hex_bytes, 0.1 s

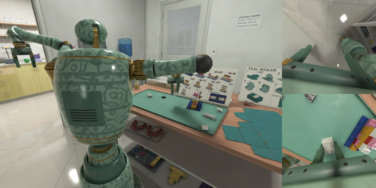R 247 337 945, 0 100 0, 99 0 13, 30. L -814 118 950, 0 100 0, 100 0 -7, 110. Base. Camera 453, -1 34 94, 100 2 0

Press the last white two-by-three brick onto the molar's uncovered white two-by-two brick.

7A28E17D28007FB8EED0D800800800800800800000800800800
